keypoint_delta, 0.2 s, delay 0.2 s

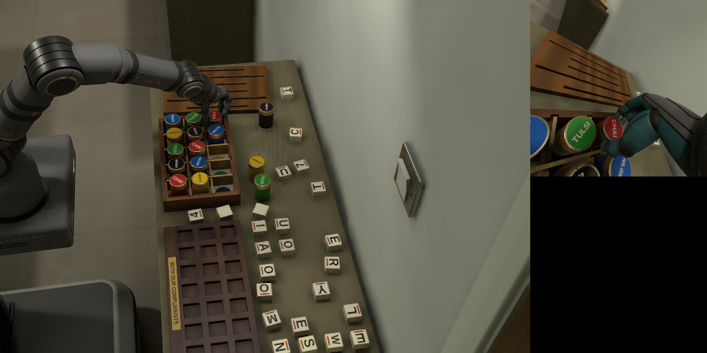R -92 1074 1168, -1 100 0, 58 1 81, 38, tips 12 13 105, 18 65 106, 3 63 105. Base. Camera 1139, 2 74 67, 100 -3 0

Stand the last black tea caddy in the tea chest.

R544474515493501495507501505t500496500i500504500m500505500 B500500500
